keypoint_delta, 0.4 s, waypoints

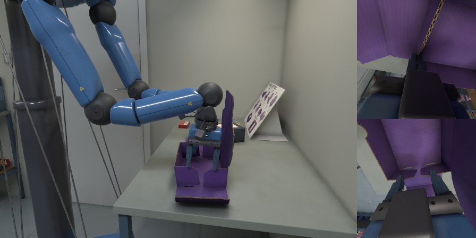R 72 323 719, -8 99 9, 99 9 -11, 72. L 61 369 958, -26 96 2, -7 0 -100, 6. Base. Camera 412, 0 24 97, 100 0 0

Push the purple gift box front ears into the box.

R490509500513509496524494501 L499504501499500481502500518 B500500500
